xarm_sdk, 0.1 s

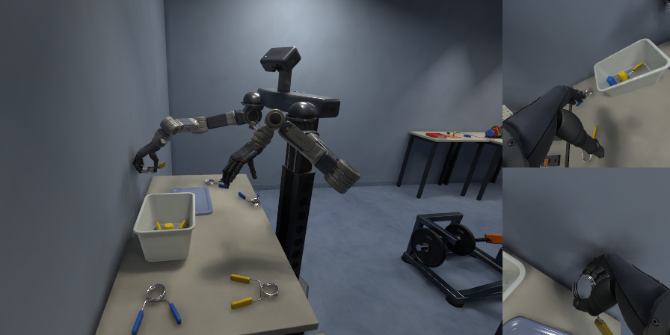R 651 -154 224, -3 -10 -99, 95 -30 0, 49, tips 17 14 125, 22 77 125, 4 78 126, -13 71 122, -28 73 109. L 397 299 322, 0 0 -100, -100 -1 0, 96, tips 15 12 123, 21 -106 124, 4 -106 125, -13 -107 122, -28 -104 102. Base. Camera 792 1070 685, -46 -82 -35, -88 47 6
right.set_servo_cartesian([650.5, -154.1, 223.6, -179.9, 6.3, 72.7])
right.set_gripper_position(432)
right.move_thumb(16.7, 13.6, 124.6)
right.move_index(21.7, 76.7, 125.3)
right.move_middle(3.9, 78.1, 125.6)
right.move_ring(-12.6, 71.4, 121.9)
right.move_little(-28.0, 73.5, 109.2)
left.set_servo_cartesian([396.8, 299.1, 322.3, -179.8, -0.2, -89.5])
left.set_gripper_position(850)
left.move_thumb(15.1, 12.0, 123.1)
left.move_index(21.1, -105.7, 124.2)
left.move_middle(4.0, -106.2, 125.3)
left.move_ring(-12.5, -106.9, 121.5)
left.move_little(-28.1, -104.4, 102.2)
base.move(0.0, 0.0, 0.0)

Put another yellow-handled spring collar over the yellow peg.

right.set_servo_cartesian([651.0, -155.6, 223.5, -180.0, 6.5, 73.0])
right.set_gripper_position(301)
right.move_thumb(14.6, 51.7, 113.6)
right.move_index(20.4, 54.4, 119.5)
right.move_middle(4.6, 64.6, 122.1)
right.move_ring(-11.7, 66.7, 120.8)
right.move_little(-28.0, 73.3, 109.2)
left.set_servo_cartesian([397.1, 298.2, 322.4, -179.9, -0.3, -89.5])
base.move(0.0, 2.9, 0.0)
